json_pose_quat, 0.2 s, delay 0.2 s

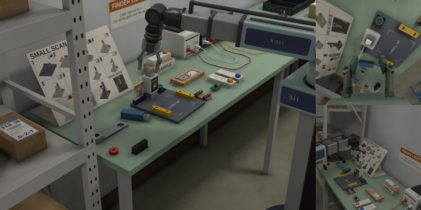R 272 -633 170, 3 -17 -98, -50 85 -17, 56. Base. Camera 1519 478 926, -66 -57 -49, -64 76 -1
{"arm": {"position": [0.272, -0.633, 0.170], "rotation": [0.006, 0.262, -0.961, 0.088], "gripper": 0.056}, "base": [0.000, 0.000, 0.000]}

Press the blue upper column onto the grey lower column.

{"arm": {"position": [0.317, -0.604, 0.136], "rotation": [0.060, 0.524, -0.829, 0.185], "gripper": 0.053}}
